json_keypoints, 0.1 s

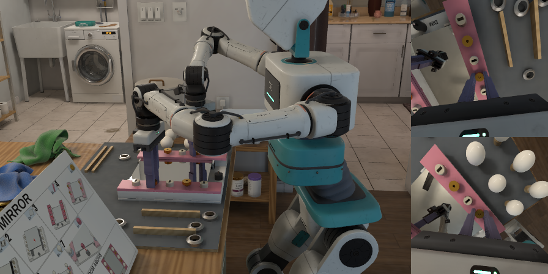R 362 -145 62, 0 0 -100, -85 -52 0, 25. L 503 71 62, 0 0 -100, 32 95 0, 23. Base. Camera 430 1302 651, -6 -94 -35, -100 7 -2
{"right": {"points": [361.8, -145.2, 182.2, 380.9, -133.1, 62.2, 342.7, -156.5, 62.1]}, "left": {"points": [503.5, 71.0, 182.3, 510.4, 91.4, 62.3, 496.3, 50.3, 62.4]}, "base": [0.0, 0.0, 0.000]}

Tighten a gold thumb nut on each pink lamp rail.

{"right": {"points": [361.8, -145.6, 181.2, 380.2, -142.1, 61.2, 343.7, -148.4, 61.1]}, "left": {"points": [503.4, 71.6, 181.4, 516.4, 85.1, 61.4, 490.4, 56.7, 61.5]}}
